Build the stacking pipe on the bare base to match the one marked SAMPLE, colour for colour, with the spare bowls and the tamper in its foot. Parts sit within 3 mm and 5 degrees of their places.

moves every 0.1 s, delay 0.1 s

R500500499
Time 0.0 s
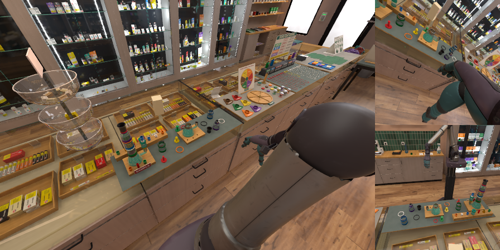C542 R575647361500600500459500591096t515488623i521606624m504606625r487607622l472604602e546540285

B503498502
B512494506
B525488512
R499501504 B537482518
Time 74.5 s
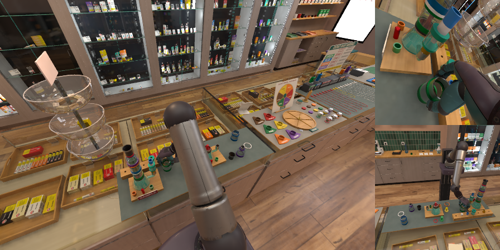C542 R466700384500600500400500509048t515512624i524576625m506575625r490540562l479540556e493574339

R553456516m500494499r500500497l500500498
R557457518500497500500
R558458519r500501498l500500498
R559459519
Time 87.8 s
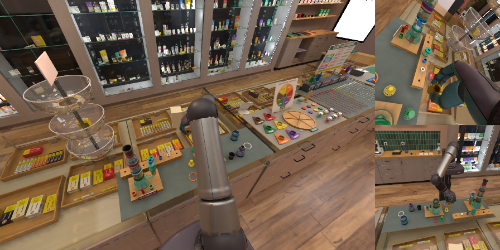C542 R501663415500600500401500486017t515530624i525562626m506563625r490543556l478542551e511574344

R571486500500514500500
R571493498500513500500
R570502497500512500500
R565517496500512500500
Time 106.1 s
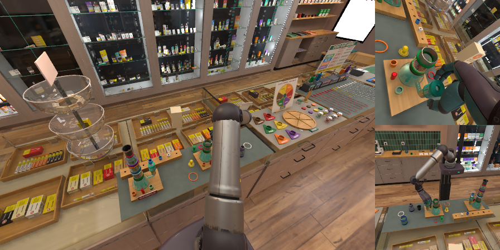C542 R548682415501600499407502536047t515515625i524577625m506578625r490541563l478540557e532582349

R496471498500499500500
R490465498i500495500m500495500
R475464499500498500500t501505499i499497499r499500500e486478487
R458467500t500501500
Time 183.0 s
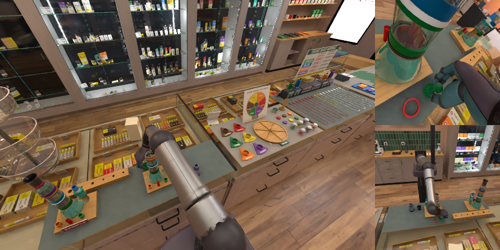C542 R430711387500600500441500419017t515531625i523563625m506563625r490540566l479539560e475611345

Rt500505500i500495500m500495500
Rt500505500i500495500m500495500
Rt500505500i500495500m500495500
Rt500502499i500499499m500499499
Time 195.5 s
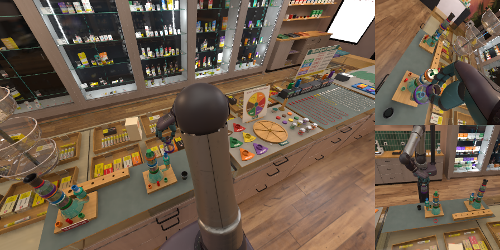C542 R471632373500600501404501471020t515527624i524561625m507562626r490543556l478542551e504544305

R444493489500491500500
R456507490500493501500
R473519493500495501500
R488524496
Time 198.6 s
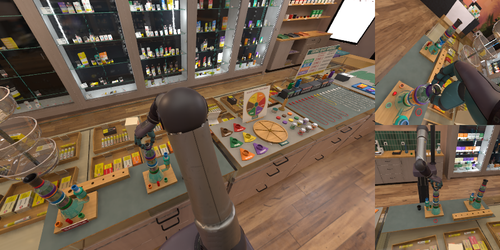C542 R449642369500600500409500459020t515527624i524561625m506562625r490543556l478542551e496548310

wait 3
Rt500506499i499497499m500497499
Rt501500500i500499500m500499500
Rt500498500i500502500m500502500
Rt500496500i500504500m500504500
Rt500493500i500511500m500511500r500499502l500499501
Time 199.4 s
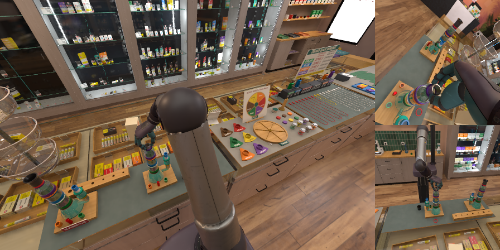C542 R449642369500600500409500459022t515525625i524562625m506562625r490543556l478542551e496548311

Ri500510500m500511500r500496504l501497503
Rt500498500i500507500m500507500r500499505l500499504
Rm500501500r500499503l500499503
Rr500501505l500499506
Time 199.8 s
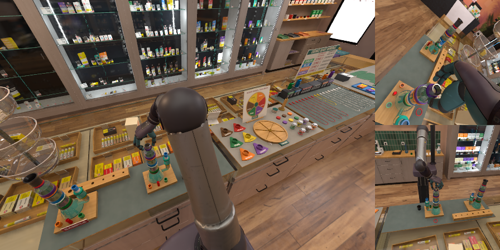C542 R449643369500600500409500459039t515519625i524572625m506574625r490541559l479540553e496548311

Rt500501500
R501494499
R501484499r500500502
R501475499
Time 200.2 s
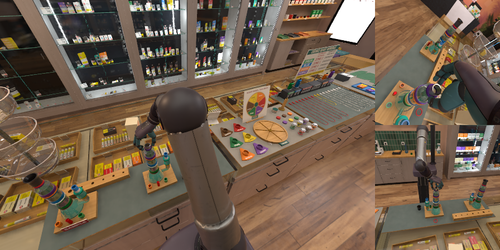C542 R449642369500600500409500459037t515520625i524573625m506572625r490541564l478539559e496548310

R502469500r500499501
R502472500r500499501
hold
R501492499
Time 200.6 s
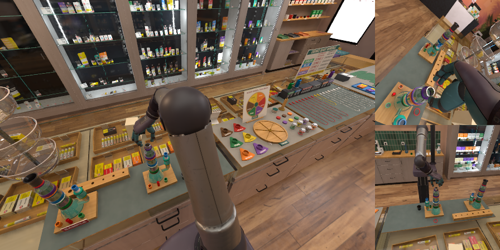C542 R449634369500600500409500459037t515521625i524573625m506572625r490541565l478539559e498546308

hold
hold
hold
Rt500499500i500502501
Rt499493501i498510502m500491495
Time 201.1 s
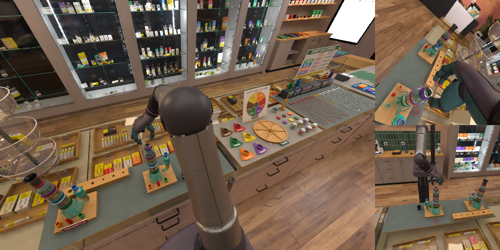C542 R449632369500600500409500459037t515521625i524573625m506572625r490540566l478539559e498546307

Rt500481501i496521501m499475477
Rt500473499i495527498m500474462
Rt500474498i494522497m500482458
Ri494513497m500496474
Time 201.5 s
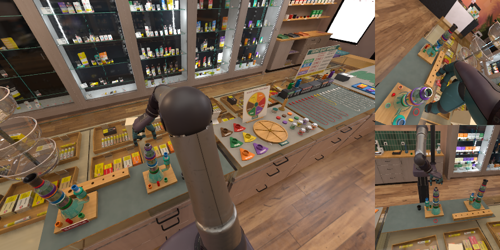C542 R449632369500600500409500459057t515500625i520597626m505546596r490540566l478539559e498546307

Ri496505498m501499488
Rm501499495
hold
R500502503t500515501i500491501
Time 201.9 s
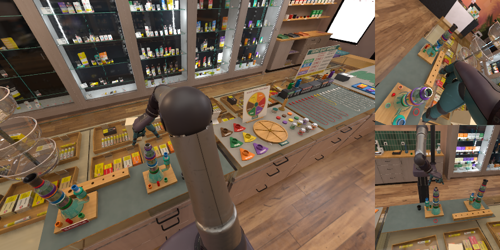C542 R449632369500600500409500459070t515488623i515602625m506544576r490540566l478539559e498546307

R497507510t500516500i500489500m500500499
R494517520t500514499i500491500
R491528531500499500500t500509493
R490538538500498501500t501511486i500493489
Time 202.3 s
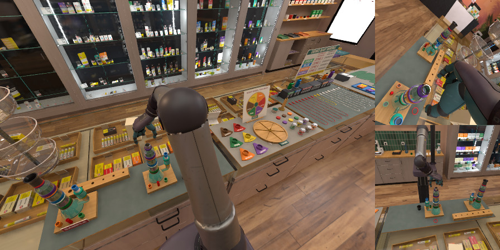C542 R447635373500600500409500459048t515504623i515590626m506543574r490540566l478539559e496548310

R490546541500496501500t501510485i500490484
R492552538500495501500t500504491i501490483e487543547
R495556533500494500500t500501497i501496495e489545545
R497560525501492500500t500505498i500500504m500500499r500500499l501501499
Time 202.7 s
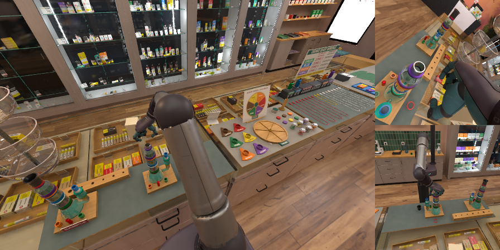C542 R444650386500600499411499455032t516514609i516579609m506543574r490540566l478539559e491560324

R499563517501491500500t500504498i500498499m499500500r500500501l501500500
R500566510501489501500t499501501i500498497r499500500
R500567506501488501500t500501501i501496495m500500498r500500498l500500499
R501568503501488501500t501501499i500503500m501500500r499500500l500500501
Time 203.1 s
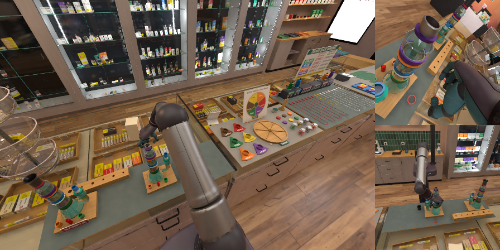C542 R443672392500600499416500445028t515517608i516577609m506543574r490540566l479539559e487575336

R501568502501487500500t501504497i500500501m501500499r500500499l500500499
R501566501500487500500t500500498i500500499m500500501r500500501l500500501e495554522
R501562500500488500500t499497502i500496498
R501552499500490501500t499499502i501494497m500500498r500500499l500500499
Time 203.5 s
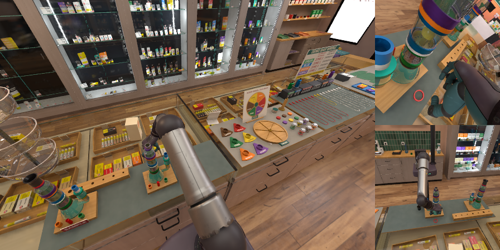C542 R443694393500600499425500433026t516519606i516576609m506543573r490540565l479539559e484591344

R501540499501493501500t500499500i500500499m500500501r500500501l500500501
R501525499501495500500i500502500m500500501
R501513499r500500501
R501504499500499500500l501500500
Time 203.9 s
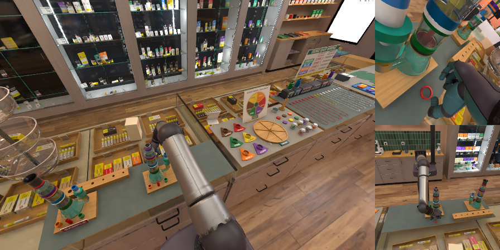C542 R443707393500600500431500427027t516518607i516575607m506543574r490540566l478539560e483604348

hold
hold
R502505500
R502512500501500500500
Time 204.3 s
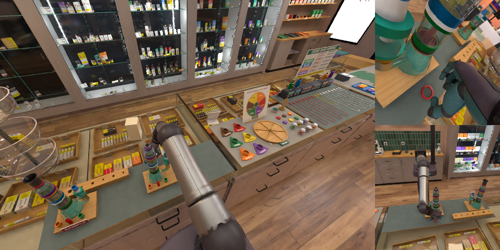C542 R443708393500600499431499427027t516518607i516576607m506543574r490540566l479539560e483605348

R502520501
R501524501
R501524500
R501522500
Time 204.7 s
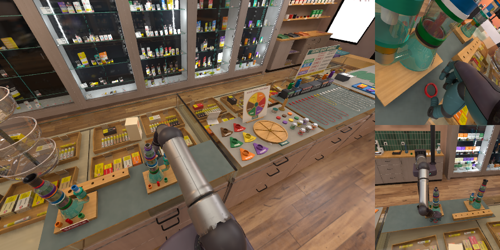C542 R443715394500600500432500427027t516518607i516576607m506543574r490540566l479539560e482610349

R501517499
R501512499t501506499i501495500
R501507499
R501504499i500495500
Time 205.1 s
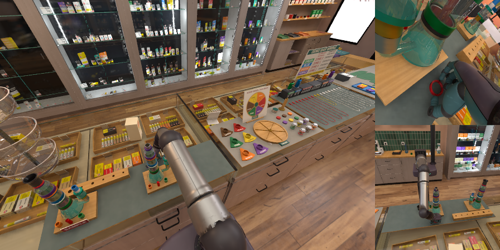C542 R443720394500600500432500427024t516520606i517574607m506543574r490540566l479539560e482615350

Rt500502500i500495500
R501501499t499496500i499500500
Rt499499500i500498499m500500499r500500499l500500499
Rt500502500i501496499m500500497r500500497l500500497
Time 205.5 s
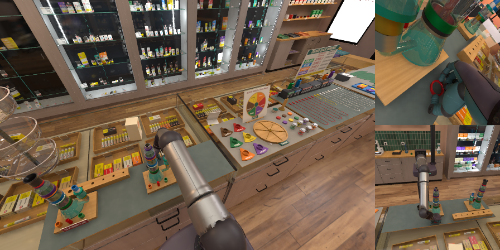C542 R443721394500600500432500427021t516521606i517570607m506543574r490540566l479539560e482616350

Rt501504499i501495499l501500497
Rt501505499i501495499m500500497r500500497
Rt501505499i501494499m500500497r500500497l501501497
Rt500505499m500500497
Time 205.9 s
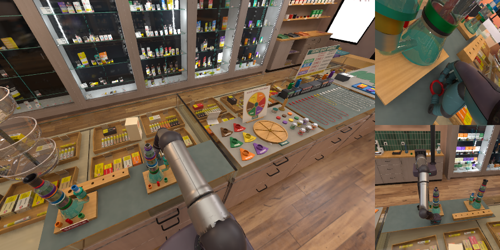C542 R443721394500600500431500427019t517522606i517569607m506544571r490540563l479539557e482617350

Rm500500497r500500497
Rm500500497r500500497l500500498
hold
Rm500500497r500501497l500500498
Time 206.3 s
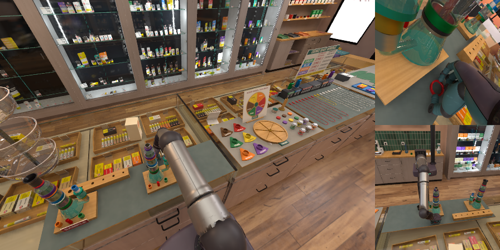C542 R443721394500600500431500427019t517523607i518569607m506544567r490540559l479540554e482616350

R501496499
R501488499500501500500
R501474499500502500500m500501498r500501499l500501499
R500457498500503500500e502464496
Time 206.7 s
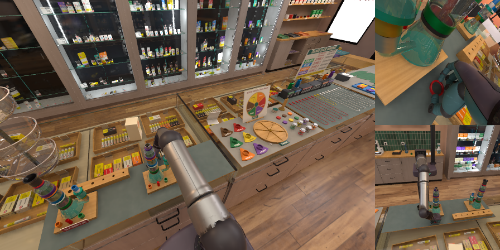C542 R443719394500600500431500428019t517523607i518569608m506544565r490541557l479540552e482616350

R499443498500504500500e504454493
R498435498500506500500r499501499l500501499
R499430498499508500500
R498429497499508500500
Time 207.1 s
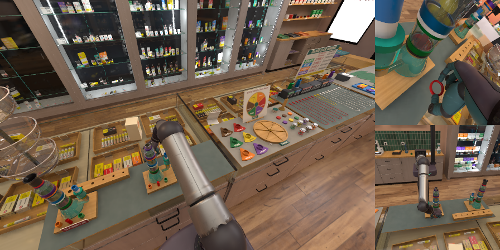C542 R442701393500600501427500431019t517523607i518569608m506545563r490542556l478541551e483601347

R499428496499509500500
R498428495500509500500
R499428494500510500500e509453477
R501428493500510500500
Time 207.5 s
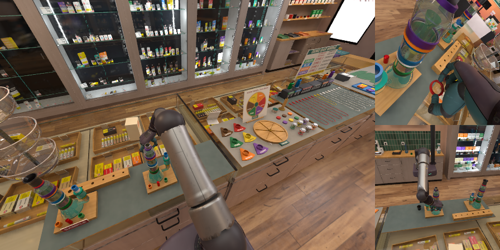C542 R441678392500600500421500439019t517523607i518569608m506545563r490542556l478542551e484584341

R503429490499510500500
R505430486499509500500
R508433479500509500500
R512439469500509500500
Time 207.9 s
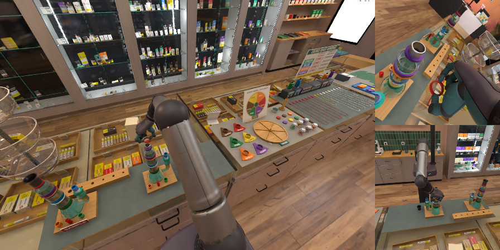C542 R442654389500600500414500448019t517523607i518569608m506545563r490542556l478542551e488569332

R517450459500508500500
R520465451499507500500
R519483454499506500500
R515499465e515480475
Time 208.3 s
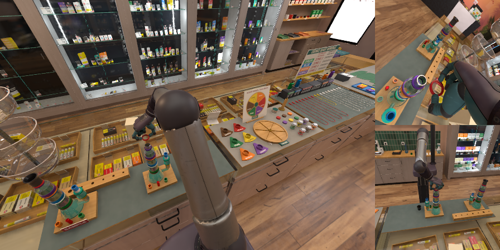C542 R447639376500600500410500457019t517523607i518569608m506545563r490542556l478542551e493553317

R509507479
R505507490500501500500
hold
hold
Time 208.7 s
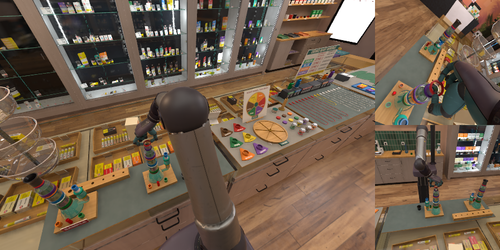C542 R449640369500600500409500459019t517523607i518569608m506545563r490542556l478542551e497548310

hold
hold
R500501501494500496500
R499502503488500493500
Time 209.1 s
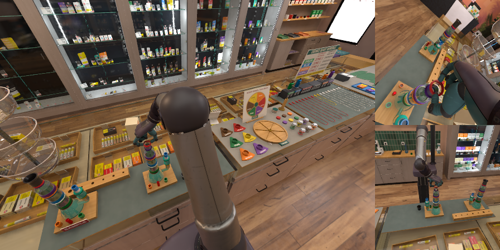C542 R449640369500600500409500459019t517523607i518569608m506545563r490542556l478542551e497548310

R498504503488500494500
R499505502
R501505500
R502505498
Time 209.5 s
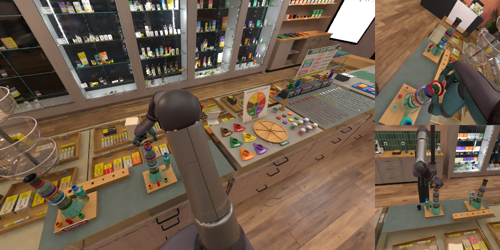C542 R449642370506599488409501459019t517523607i518569608m506545563r490542556l478542551e494552315

R502507499
R502509499
R501510500
R502509499
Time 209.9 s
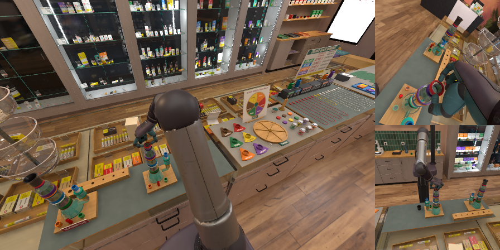C542 R449644370506599488409501459019t517523607i518569608m506545563r490542556l478542551e493553316

R501507499
hold
hold
hold
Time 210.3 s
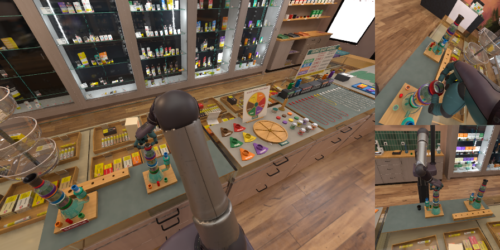C542 R449647370506599488409501459019t517523607i518569608m506545563r490542556l478542551e493553317

R502500499
hold
hold
Rt500502499i500497499
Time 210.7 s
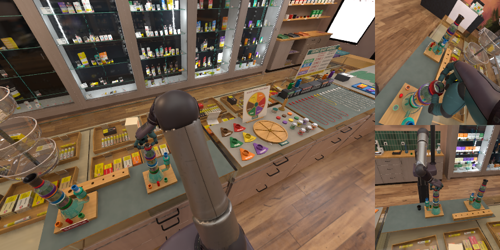C542 R449647370506599488409501459019t517523607i518569608m506545563r490542556l478542551e493553317

Rt500499500i500499500
Rt500498500i500502500
Rt500495500i500504500
Rt497492501i499509500m500499503r500499502l500499501
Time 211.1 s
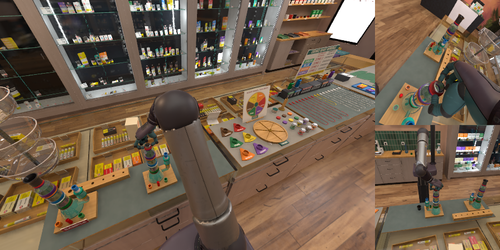C542 R449647370506599488409501459021t517521607i517570608m506545563r490542556l478542551e493553317

Rt499494500m500500506r501497503l501497503
Rt500498500i499505500m500498507r500499506l501498505
Rm500500506r500499504
R501496500m500500505r500500503l500500502
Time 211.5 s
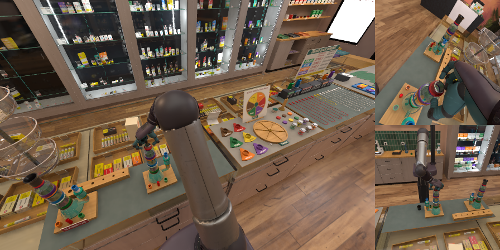C542 R449647370506599488409501459030t516515607i516578608m506543569r490540560l479539554e493553317

R501490499r500500502l500500503
R501483499m500500502r500500502
R502476499m500500501r500500502l500500503
R502473499m500500501r500500502
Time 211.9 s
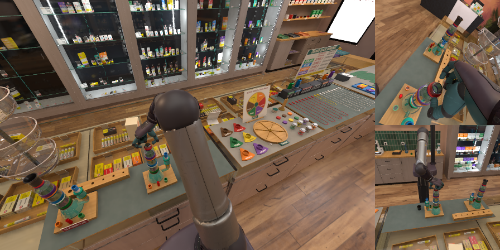C542 R449644369506599488409500459030t516516607i516578608m506544573r490540563l478539558e493553316

R502474500r500500502
R501480499r500500502l501500501
hold
hold
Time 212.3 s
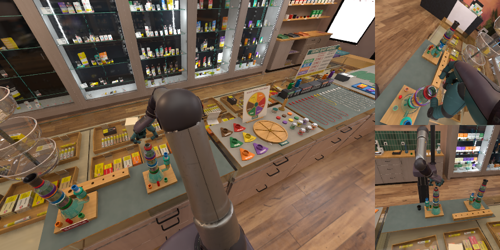C542 R449636370506599488409501459030t516516607i516578608m506544574r490540566l479539559e494551313

hold
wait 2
Rt500498503i500503505m500500504
Rt502491512i501512514m499505522
Rt501482516i502521516m498528544
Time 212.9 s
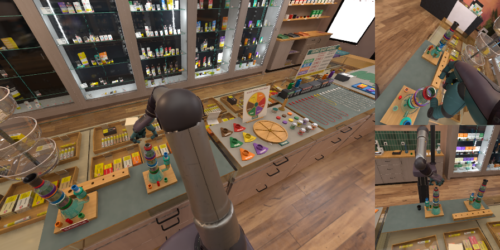C542 R449635370506599488409501459032t516515609i516580611m506543576r490540566l479539560e494550313

Rt499477513i504523510m499551545
Rt499482505i505511504m499553528
Rt499489500i506503501m502538509
Rt499495499i504501500m502519500
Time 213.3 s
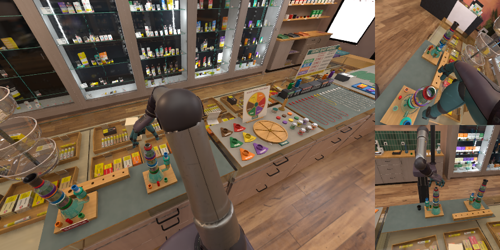C542 R449636370506599488409501459093t516491624i521604625m504594626r490540566l479539560e495550313

hold
hold
R507497491501499500500t499505501i500494501m500494500
R513496481501498500500t500511501i500488501m500487500
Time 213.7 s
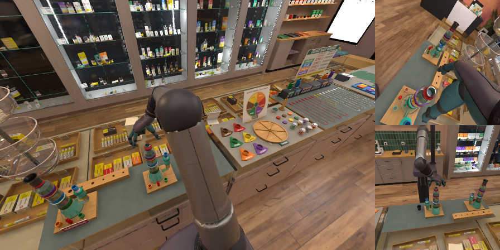C542 R449636370506599488409501459096t515488623i524605624m506606625r490540566l479539560e495550313

R525500468501497501500t500513501i500487500
R536510461502497501500t500513500i500490499m500488500
R544525464502498501500t500512500i500489500m500488500
R547539472502500501500t500503500i500498500m500498500
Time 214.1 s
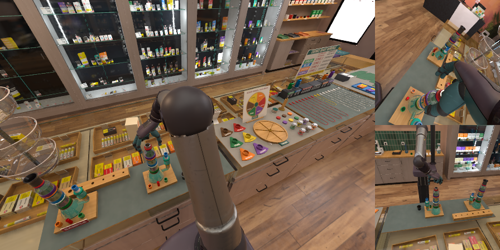C542 R457637360505599490410501457072t515503624i523590625m506591625r490540566l479539560e498546307

R546550482502502501500t500508500i500495500m500496500r500500499l500500499
R544556490503504501500t500502500i500499500m500499500r500501500l500499500
R543559497503507501500t500506500i500496500m500495500r500500499l500500499
R542560502503509501500t500502500m500496500r500500501l500500501
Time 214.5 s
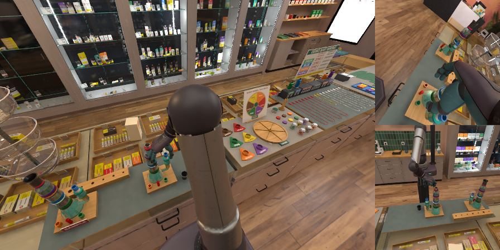C542 R471653355504600493409500459060t515510624i523585625m506586625r490540566l479539559e502544306

R540560508503511501500t500503500i500498500m500499500r499500500l500501500e506519538
R538560514504513501500t500499500r500500501l500500501
R535559521504516501500t500499500m500499500
R532558525504517501500t500499500
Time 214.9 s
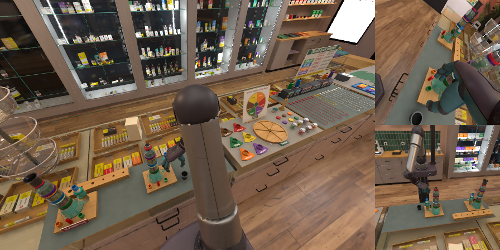C542 R484673358502600496404500471057t515512624i523582625m506584625r490540566l479539560e503550318

R527556529503517501500
R523552529503516501500
R516543523503513500500
R510532515502510500500
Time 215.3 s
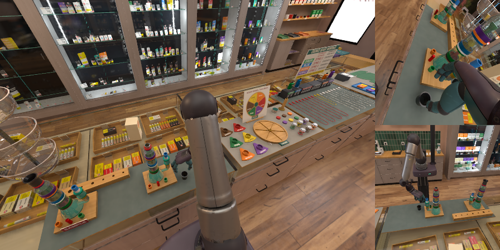C542 R492692367500600499400500490056t515511624i523582625m506582625r490540566l479539560e506562333

R504519507
R502508502501503500500
hold
hold
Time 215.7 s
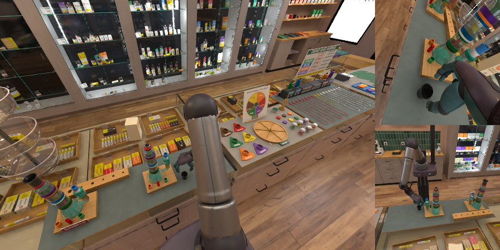C542 R494698370500600500400500497056t515511624i523582625m506582625r490540566l479539560e508568339

hold
hold
R500500499
R499500499
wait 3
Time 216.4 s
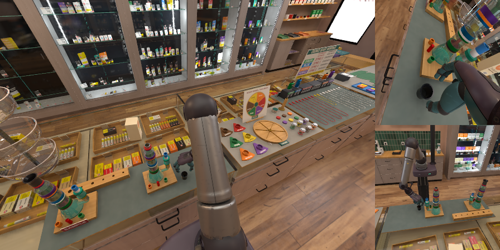C542 R494699370500600500400500497056t515511624i523582625m506582625r490540566l479539560e508568339

hold
R500504498
R500511498500500501500
R500519497
R500525498
